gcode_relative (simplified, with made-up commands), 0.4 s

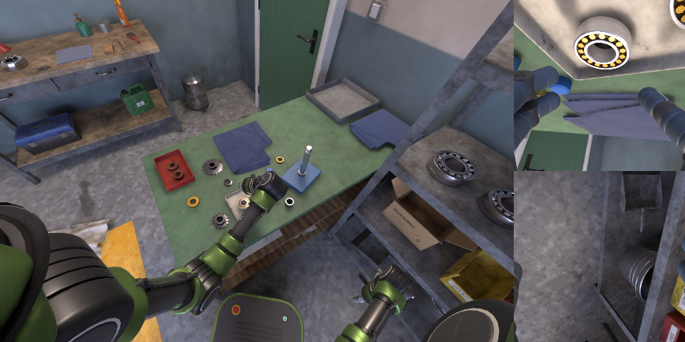R 288 -399 722, 32 -27 -91, 68 -60 42, 126, tips 0 -75 146, 12 74 147, -12 74 147. L 580 84 885, 58 0 -82, -15 98 -11, 65, tips 0 41 145, 12 -41 147, -12 -40 146. Base. Camera 105 10 1642, 58 9 -81, 15 -99 0

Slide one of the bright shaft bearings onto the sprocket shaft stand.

T2 G91 G1 X-0.2 Y-0.4 Z-4.5 A0.0 B0.0 C0.0 S64.6
